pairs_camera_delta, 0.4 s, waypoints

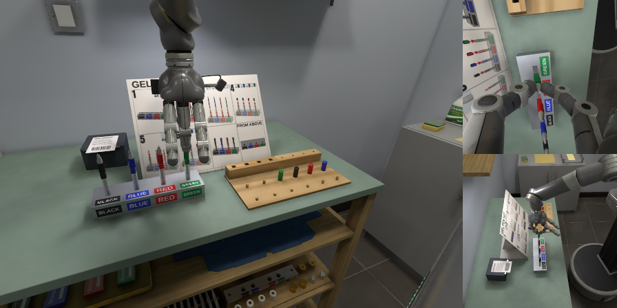R -112 -26 572, -1 92 38, 23 37 -90, 5, tips 0 -17 176, 30 125 157, 0 11 177, -30 125 157. Camera 389, 3 -89 -46

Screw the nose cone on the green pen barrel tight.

position x=+0 y=+0 z=+0 rotation rx=-0.1 ry=+4.6 rz=+2.4 grip=-5 thumb thumb_x=+0 thumb_y=+13 thumb_z=-5 middle middle_x=+0 middle_y=-18 middle_z=-8 ring ring_x=+0 ring_y=+1 ring_z=+1
